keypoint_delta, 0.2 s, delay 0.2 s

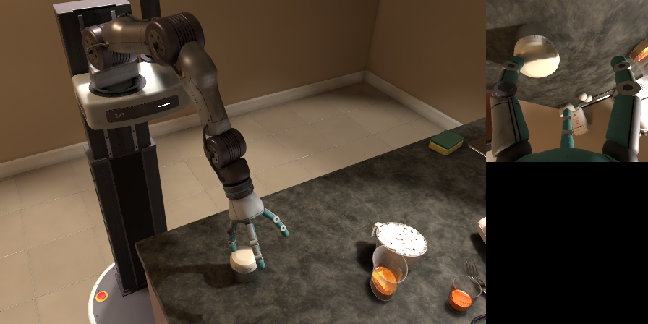R 38 690 614, 31 89 -34, 82 -43 -37, 119, tips 0 -68 123, 59 34 123, -59 34 123. Camera 1696, 0 60 80, 100 -1 0

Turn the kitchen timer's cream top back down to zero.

R502494506496497479511500517t500497500
